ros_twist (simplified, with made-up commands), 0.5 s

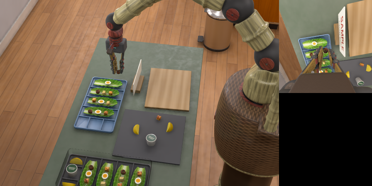R 727 -100 998, -2 0 -100, -100 -9 2, 21. Base. Camera 47 1314 2316, 27 -67 -69, -93 -37 -1

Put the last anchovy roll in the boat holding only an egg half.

twist: {linear: {x: 0.037, y: -0.012, z: -0.147}, angular: {x: 0.00, y: 0.02, z: 0.09}}
gripper: {position: 0.021}
cmd_vel: {linear: {x: 0.000, y: 0.000}, angular: {z: 0.000}}
